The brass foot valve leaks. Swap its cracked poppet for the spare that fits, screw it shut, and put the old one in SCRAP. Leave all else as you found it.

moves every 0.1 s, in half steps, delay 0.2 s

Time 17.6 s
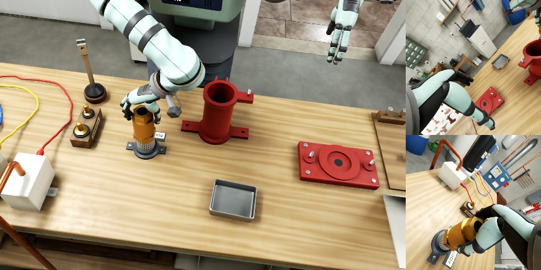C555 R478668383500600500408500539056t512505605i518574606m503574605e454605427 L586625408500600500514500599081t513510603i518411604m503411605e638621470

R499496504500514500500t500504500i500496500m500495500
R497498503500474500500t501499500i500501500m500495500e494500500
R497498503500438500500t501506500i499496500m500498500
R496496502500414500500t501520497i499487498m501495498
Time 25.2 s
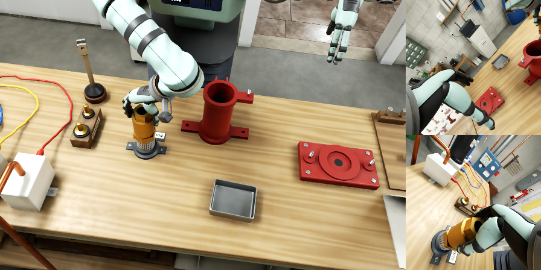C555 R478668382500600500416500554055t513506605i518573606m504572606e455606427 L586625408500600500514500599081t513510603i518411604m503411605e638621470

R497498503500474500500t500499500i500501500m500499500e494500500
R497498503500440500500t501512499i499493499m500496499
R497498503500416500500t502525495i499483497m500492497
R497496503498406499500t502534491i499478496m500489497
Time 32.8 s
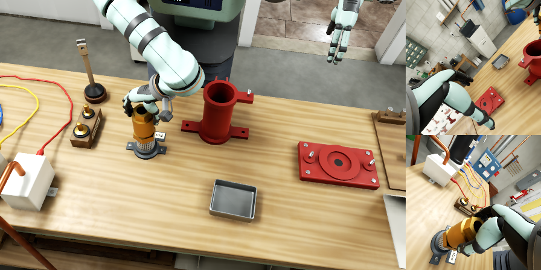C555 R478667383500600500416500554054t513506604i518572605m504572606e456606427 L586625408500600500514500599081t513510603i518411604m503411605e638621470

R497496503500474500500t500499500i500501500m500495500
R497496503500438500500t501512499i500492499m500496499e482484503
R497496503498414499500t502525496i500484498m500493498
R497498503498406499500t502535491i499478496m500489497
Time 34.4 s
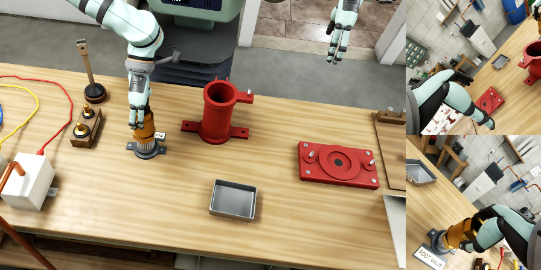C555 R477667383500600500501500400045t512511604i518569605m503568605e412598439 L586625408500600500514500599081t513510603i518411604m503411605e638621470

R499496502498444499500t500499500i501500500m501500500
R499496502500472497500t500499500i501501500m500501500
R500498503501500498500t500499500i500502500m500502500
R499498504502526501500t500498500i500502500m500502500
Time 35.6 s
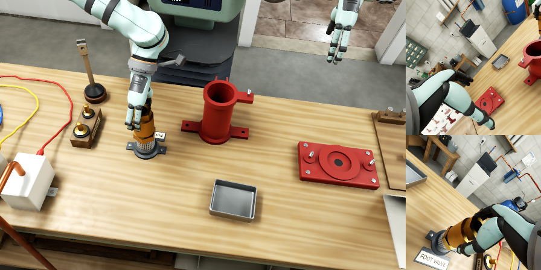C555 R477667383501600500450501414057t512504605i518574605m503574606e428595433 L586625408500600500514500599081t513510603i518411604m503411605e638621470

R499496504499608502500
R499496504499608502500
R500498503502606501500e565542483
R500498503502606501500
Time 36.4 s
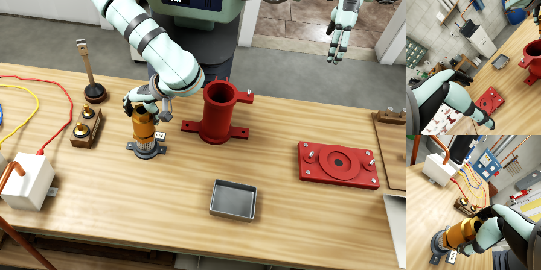C555 R478667382500600500416500554054t513506605i517572605m503572606e455606427 L586625408500600500514500599081t513510603i518411604m503411605e638621470

R497498503499474502500t501500500i500499500m500497500
R497498503498440499500t501513499i500492499m500496499
R497498503500416497500t501526495i500484498m501493498
R497496503500406500500t502535491i500478496m501489497
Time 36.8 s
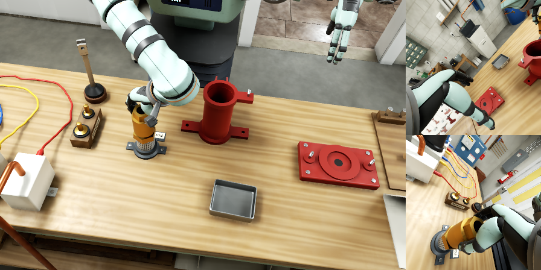C555 R478667383500600500416500555048t513508605i518570605m503568606e454605427 L586625408500600500514500599081t513510603i518411604m503411605e638621470

R497496503500404500500t502533491e454476507
R497496503500404500500t502535490i499477495m501487497
R496496502500406500500t502534490
R499496502500406500500t502532491i499478495m500488497
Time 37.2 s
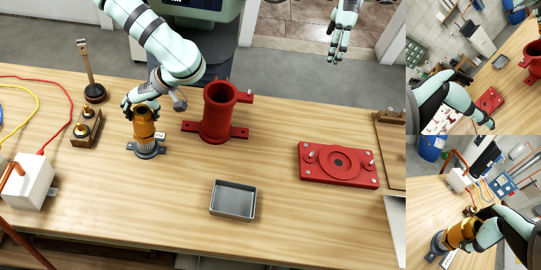C555 R478667383500600500401500487044t513511604i519568605m503567605e444598429 L586625408500600500514500599081t513510603i518411604m503411605e638621470

R499496502500406497500t502529493i499481497m500489498
R497496503501406498500t502526494i499483497m501490498
R497496503500406500500t502523495i499485497m501491498
R499496502500406500500t501520496i499486498m501492498
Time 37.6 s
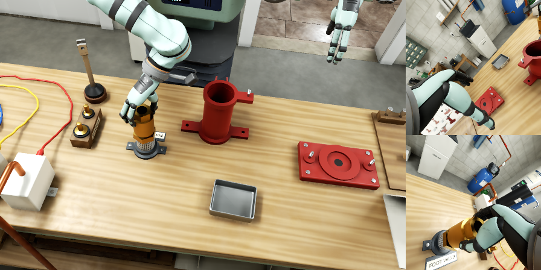C555 R478667383500600500434500425044t512511605i518568605m503567605e429595433 L585625408500600500514500599081t513510603i518411604m503411605e638621470

R499496502501406498500t501519497i499487499
R497496503500406497500
R499496504500408497500t501516498i499489499m500494499
R500496503500424500500t500505500i500496500m500498500
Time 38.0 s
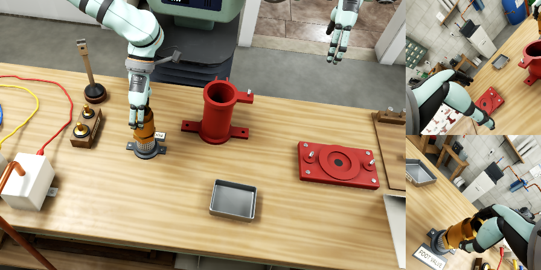C555 R477667383500600501501501400045t513511605i518569605m503568605e412598439 L585625408500600500514500599081t513510603i518411604m503411605e638621470

R499496502498444499500t500499500i500500499m501500500
R499496502500470497500t500499500i500501500m500501500
R500496503501490498500t500498500i500502500m500502500
Rt500498500i500502500m500502500
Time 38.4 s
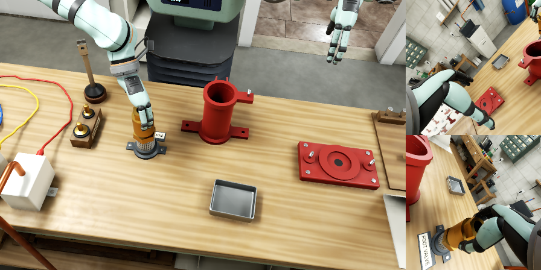C555 R477667383500600499550499413048t513509605i518570605m503569606e405602442 L586625408500600500514500599081t513510603i518411604m503411605e638621470

R499498502t500494500i500505500m500505500
R499498502500504500500t500496500i500504500
R497498503500522500500i500501500m500502500
R497498503500546500500t500500499
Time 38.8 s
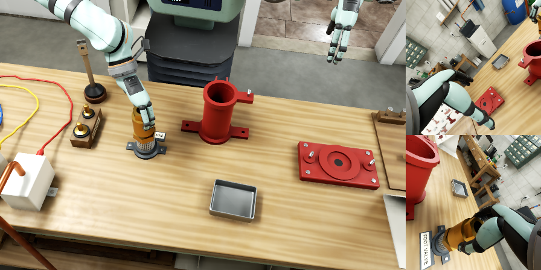C555 R478666383500600500551500414056t513505605i518574605m503573606e405602442 L586625408500600500514500599081t513510603i518411604m503411605e638621470

R500498503500574500500t500501500
R500498503500598500500i500499500
R499496502499608502500
R499496502500610503500
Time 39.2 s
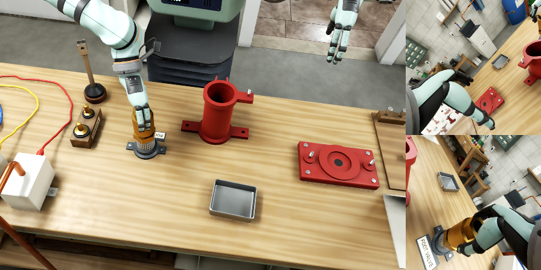C555 R478667383501600501500501400057t512505605i518574605m503574606e414598438 L585625408500600500514500599081t513510603i518411604m503411605e638621470

R499496502500610503500
R497496503499610502500
R499496504499610502500
R499496504502610501500
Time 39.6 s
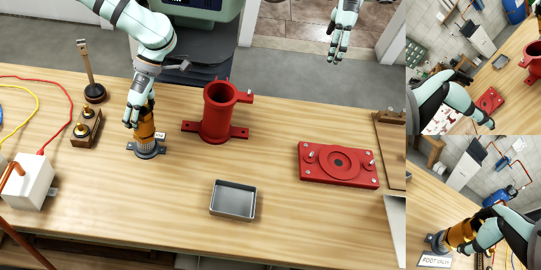C555 R477667382501600500434501425056t512505605i518574605m503574606e433595432 L586625408500600500514500599081t513510603i518411604m503411605e638621470

R499498504502608501500
R499498502500608500500
R499498502500608500500
R499498504500604500500t500502500i500497500m500497500e543550487
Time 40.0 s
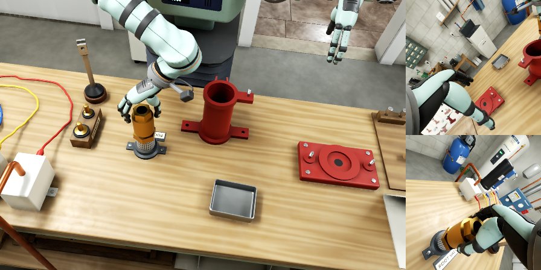C555 R477667383500600500400500498056t513505605i518574605m503574606e449599429 L586625408500600500514500599081t513510603i518411604m503411605e638621470

R499498504500584500500t500507500i500495500m500495500
R497498503500556500500t500509500i500495500m500495500
R497496503500514500500t500504500i500495500m500495500
R497496503500474500500t501498500i499500500m500494500
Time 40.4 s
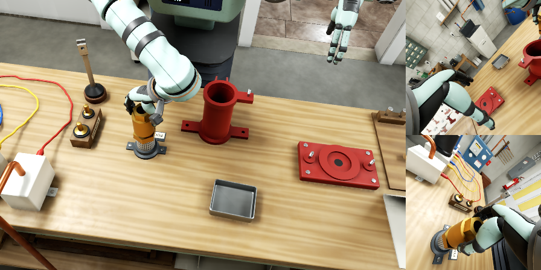C555 R478667383501600500423500563050t512508605i518570605m503570606e456607427 L586625408500600500514500599081t513510603i518411604m503411605e638621470

R496496505500438500500t502511499i499492500m501496499
R497496503500414500500t502525495i500484498m501493498
R499498502500406500500t502535491i500478496m501490497
R499496502498404499500
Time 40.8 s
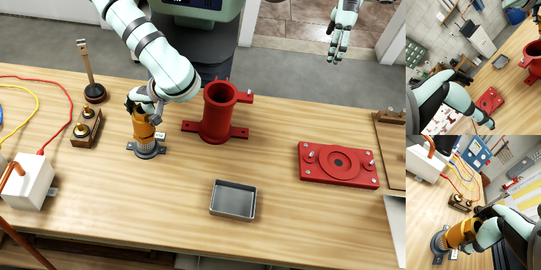C555 R478667383500600501408500540046t513509605i517568606m503567606e453602428 L586625408500600500514500599081t513510603i518411604m503411605e638621470

R497496503498406499500t502535490i499476494m501487497e447476509
R497496503500406500500t502534490
R499496502500406500500t502532491i499478495m501488497
R499496502500406500500t502529493i499481496m500490498
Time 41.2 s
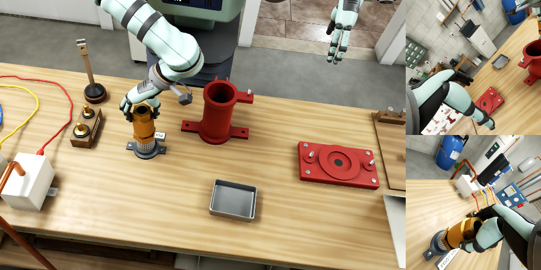C555 R478667383500600500405500469044t512511605i518568605m503567605e441596430 L586625408500600500514500599081t513510603i518411604m503411605e638621470

R497496503501406498500t502526494i500483497m500491498
R497496503501406498500t501523495i500485497m500492498e418512518
R499496502500406497500t501520496i500486498
R499496502500406497500t500519497i499487498m501493499
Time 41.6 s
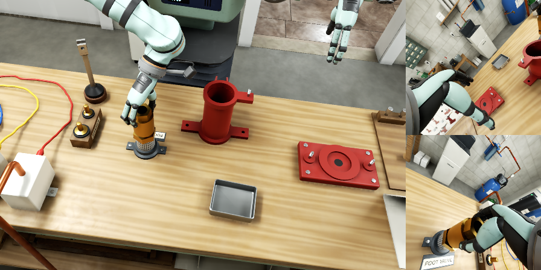C555 R477666383500600500449500414044t512511605i518568605m503567605e425595435 L586625408500600500514500599081t513510603i518411604m503411605e638621470

R499496504500406500500
R499496504500410500500t501516498i499489499m501494499
R499496502500424497500t500505500i500496500m500497500
R499496502500444497500t500499500i501500500m500500499
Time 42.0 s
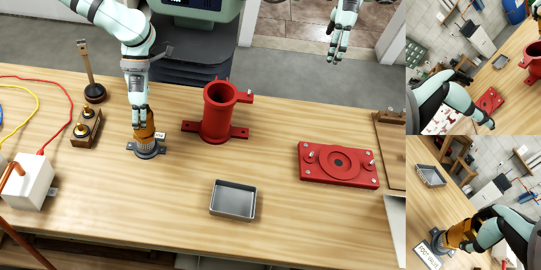C555 R478666383499600500518500402045t512511604i518569605m503568606e409600440 L585625408500600500514500599081t513510603i518411604m503411605e638621470

R497496503501472498500t500499500i501501500m500501500
R499498502500500500500t500498500i500502500m500502500
R500498503500526500500t500498500i500502500m500502500
R499498504500548500500t501494500i500505500m500505500
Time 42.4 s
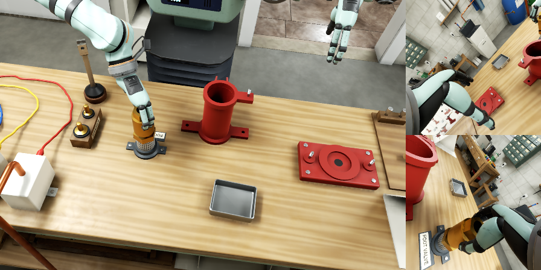C555 R477666383500600500550500413049t512509605i519570605m503569606e405602442 L585625408500600500514500599081t513510603i518411604m503411605e638621470

R499498502500576500500t501496500i500504500
R499498502500598500500t501498500i499501500m501502500
R499496502500608500500
R499496502500608500500
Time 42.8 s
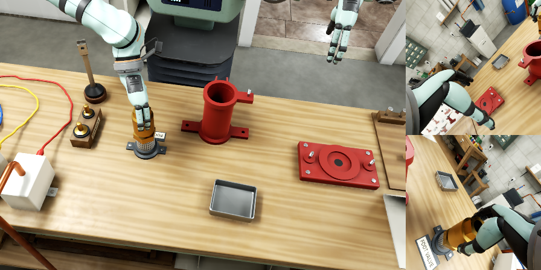C555 R477667383500600500497500400058t512504605i518575605m503574606e414598438 L585625408500600500514500599081t513510603i518411604m503411605e638621470

R499496502500610503500t500501500
R500496503500606503500t500502500i500498500m500497500
R499498504499586502500t500504500i500495500m500495500
R499498504499560502500t500504500m500495500
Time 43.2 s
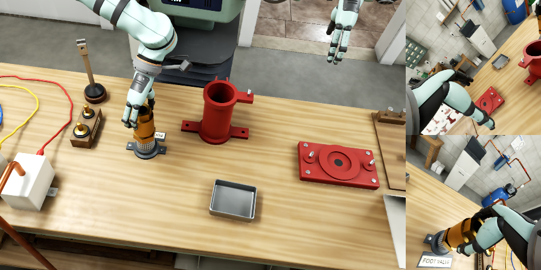C555 R478666383501600500426501433056t513505605i518573605m504573606e433595432 L586625408500600500514500599081t513510603i518411604m503411605e638621470

Rt500504500i500495500m500495500
R497496503500494500500t500504500i500501500m500494500
R497496503500464500500t500499500i500499500m500499500
R500496503500442500500t501513499i500492499m500496499
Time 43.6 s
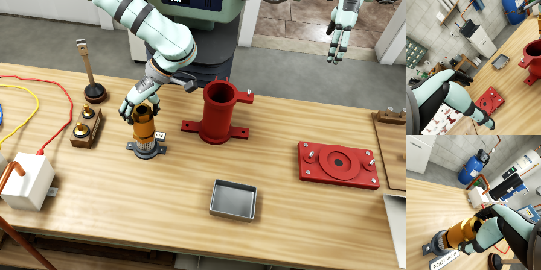C555 R478666383500600500411500454048t513508605i518570605m504569606e439595431 L586625408500600500514500599081t513510603i518411604m503411605e638621470

R500496503500430500500t501526495i500483497m500492497
R499498502500426500500t502534491i499478495m500488496
R499498502501426498500i499478496
R499496502501424498500t503534490i499476495m501486497
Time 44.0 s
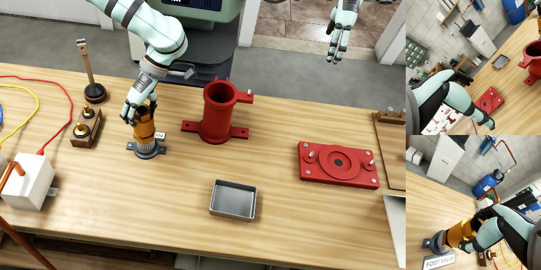C555 R477666383500600500440500420045t513511605i518569605m503568605e428594434 L585625408500600500514500599081t513510603i518411604m503411605e638621470

R499496502500424500500
R499496502498426499500
R500496503498430499500
R500496503500434500500
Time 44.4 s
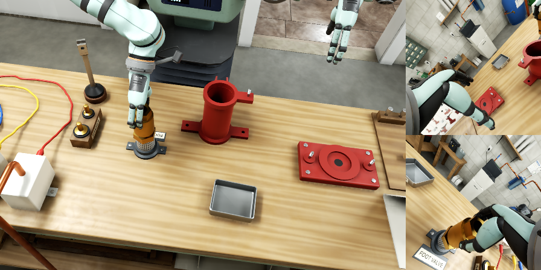C555 R477666383499600500493500400044t512511605i517568605m503567605e414597438 L585625408500600500514500599081t513510603i518411604m503411605e638621470

R500494503501446498500
R499492502500460497500
R497490503498468499500
R497490503500474500500
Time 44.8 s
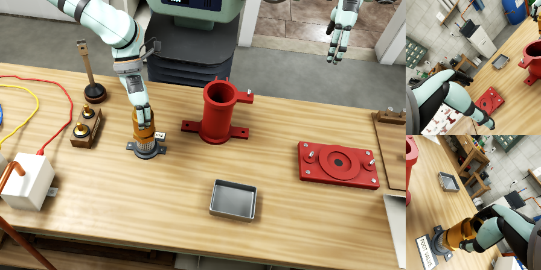C555 R478666383500600500537500407044t512511605i517568605m503567605e407600441 L586625408500600500514500599081t513510603i518411604m503411605e638621470

R499492502500484500500
R499494502
hold
hold
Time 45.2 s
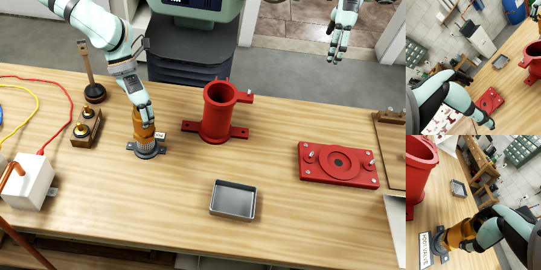C555 R478665382500600500552500414044t512511605i517568605m503567605e405601442 L586625408500600500514500599081t513510603i518411604m503411605e638621470

R499474504 Lt500495501i500505501m500506500
R498452506500502500500 Lt500489501i500511501m500511500
R494446516500512500500 Lt500489501i500512501m500512500
R492454527500520500500 Lt500488500i500511500m500512500
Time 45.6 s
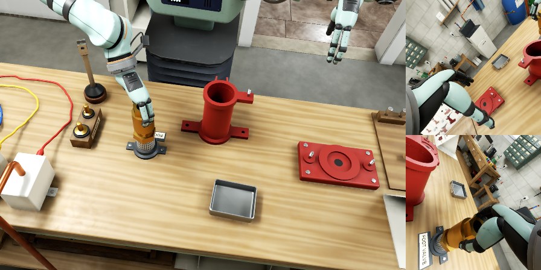C555 R477661383500600500551500414044t512511605i517568605m503567605e405599443 L586625408500600500514500599076t513505604i518417606m503416605e638621470

R490472536500528500500 Lt500489500i500511500m500512500
R489490540500532500500 Lt500489500i500511500m500512500
R489502543500534500500 Lt500488500i500511500m500512500
R489506543500536500500 Lt500497500i500501500m500501500
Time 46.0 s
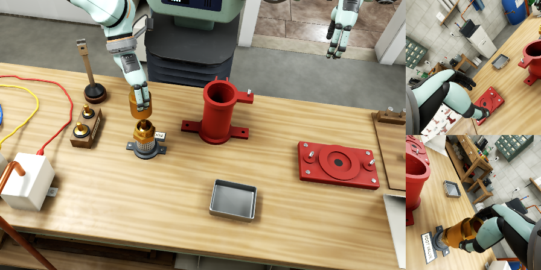C555 R476655390500600500533500406044t512511605i517568605m503567605e404593447 L586625408500600500514500599047t513491605i518432606m504431605e638621470

R487510542500536500500 Lt501487498i500508499m500504499
R489512543502534501500 Lt500499500i500504500m500503500
R487518545503534500500 Lt500499500i500502500m500502500
R487526545500534500500 Lt500489498i500508498m500505499
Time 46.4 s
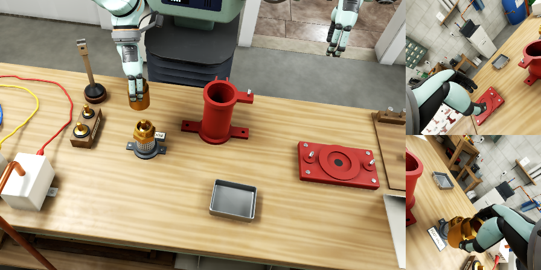C555 R473658399500600500507500400044t512511605i517568605m503567605e405590448 L586625408500600500514500599029t513481604i518440605m504438605e638621470

R489534540500530500500 Lt500499500i500500499m500501500
R491540535500526500500 Lt500494499i500504499m500503500
R493544529502522501500 Lt500505501i500496501m500499501
R494546522502516501500
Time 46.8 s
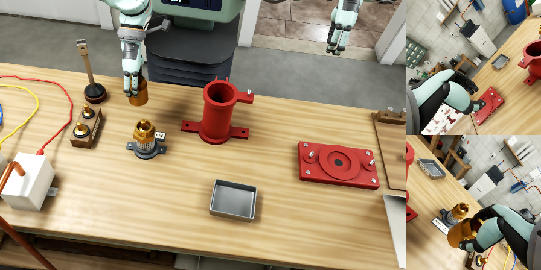C555 R471666407500600499484500401044t512511605i517568605m503567605e408591445 L586625408500600500514500599023t513478604i518443604m504441605e638621470

R495548514500510500500 Lm500499500
R496550510500506500500
R498550509
R499548504
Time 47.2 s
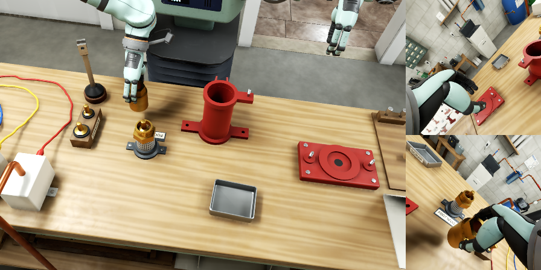C555 R470678410500600500475500403044t512511605i517568605m503567605e412597440 L586625408500600500514500599028t513481604i518440605m504440605e638621470

R497540503t502534490
R499532502
R500522503
R499512504
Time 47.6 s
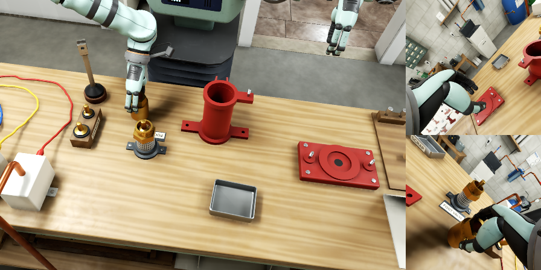C555 R470688410500600500475500403044t512511605i517568605m503567605e414603436 L586625408500600500514500599029t513481605i518440605m504440605e638621470

R497502503
hold
hold
hold
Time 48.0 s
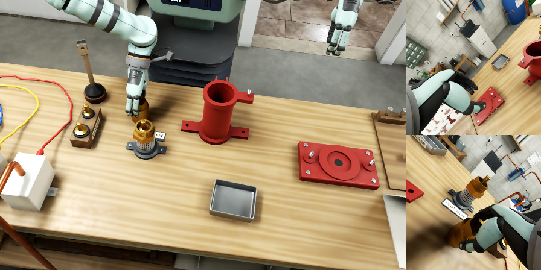C555 R470690410500600500475500403044t512511605i517568605m503567605e414604435 L586625408500600500514500599029t513481605i518440605m504440605e638621470

hold
R500496503 L498494506
L498492506
hold
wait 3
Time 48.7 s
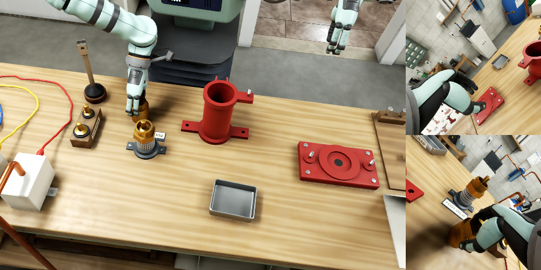C555 R470690410500600500475500403044t512511605i517568605m503567605e414605435 L585625408500600500514500599029t513481605i518440605m504440605e638621470

L499498502500500503500
L500502494500502506500
L501506487501502511500e501520490
L499510480501504517500e499530483
L494514471502506523500e498540475
R499496502 L483518461503510527500e492550464
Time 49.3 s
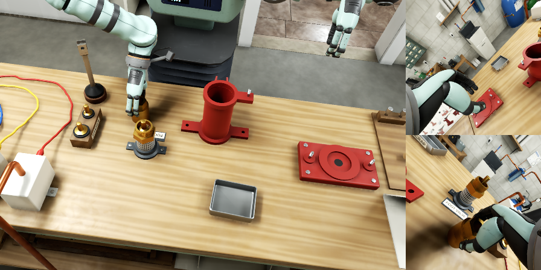C555 R470690410500600500475500403044t512511605i517568605m503567605e414604435 L585626405492600501516500599029t513481605i518440605m504440605e638625469

L470520452503514530500e485552450
L454526446503520530500e477556438
L432526441502524528500e466554423
L408522435500528527500e453548411
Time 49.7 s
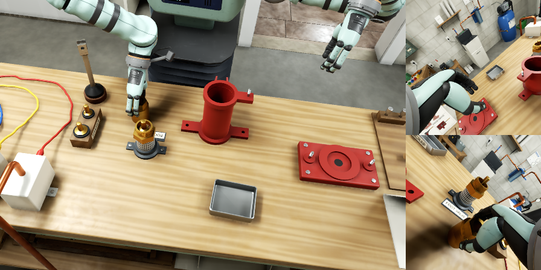C555 R471690410500600500475500403044t512511605i517568605m503567605e414604435 L580631396474596506524501597029t513481605i518440605m504440605e635636458

L382518437500534524500e438536401
L357512445500540518500e425522395
L337506459498542511500e413506393
L322500473493542505500e404486397
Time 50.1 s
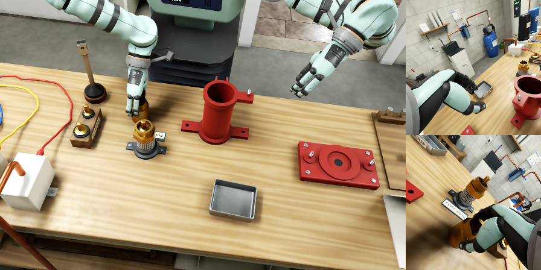C555 R471690410500600500475500403044t512511605i517568605m503567605e414604435 L554637381459589518550505586029t513481605i518440605m504440605e622643438

L318496487489542498500e396468407
L323496502484540491500e392452419
L335496516481536486500e392442435
L354498524476534482500e397434450
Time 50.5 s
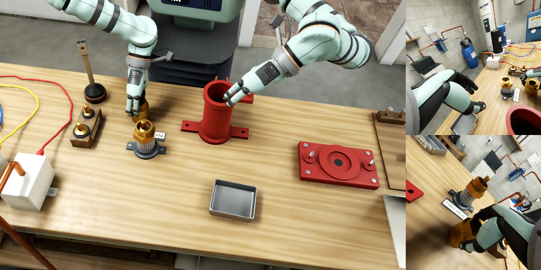C555 R470690410500600500475500403044t512511605i517568605m503567605e415604435 L520637377466591525572508569029t513481605i518440605m504440605e600636417

L374500526475530480500e405430465
L397502524476524479500e415434479
L419500520475518480500e427440489
L439500516478514483500e442450497
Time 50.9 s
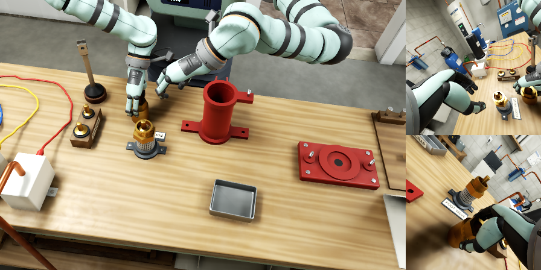C555 R470690410500600500475500403044t512511605i517568605m503567605e415604435 L491638381486598516588505547029t513481605i518440605m504440605e580620409

L457500510482510487500e455460500
L473498506487508491500e467474501
L488496505e482490500
hold
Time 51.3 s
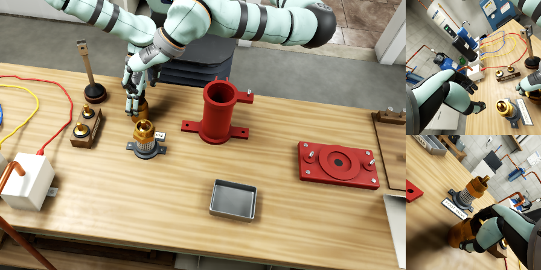C555 R470690410500600500475500403044t512511605i517568605m503567605e414604435 L479639383499600502592500538029t513481605i518440605m504440605e570610409

hold
hold
hold
hold
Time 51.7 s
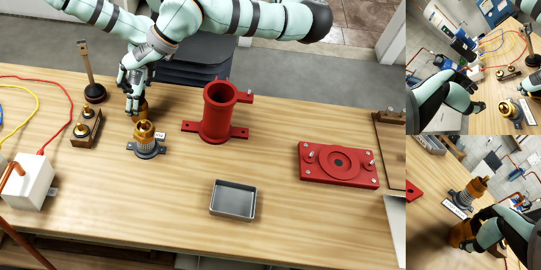C555 R470690410500600500475500403044t512511605i517568605m503567605e414604435 L478639383500600500593500537029t513481605i518440605m504440605e569610409

hold
L503498503
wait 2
Rt503531492i499479496m501488497 L503518503
Rt501515498i500490499m501494499 L502540501
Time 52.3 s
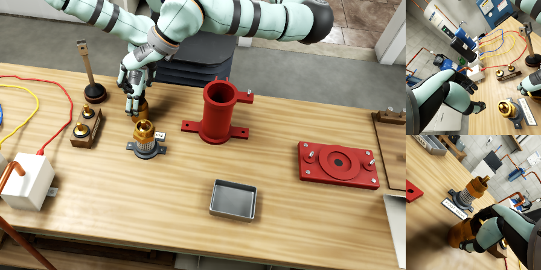C555 R470690410500600500475500403044t512511605i517568605m503567605e414604435 L478639383500600500593500537029t513481605i518440605m504440605e569610409

R502498501t500499500i500501500m500501500 L500550503
Rt500499500 L500554503
Rt500499500i500502500m500502500 L503550503
Rt500499500i500502500m500502500 L503542503
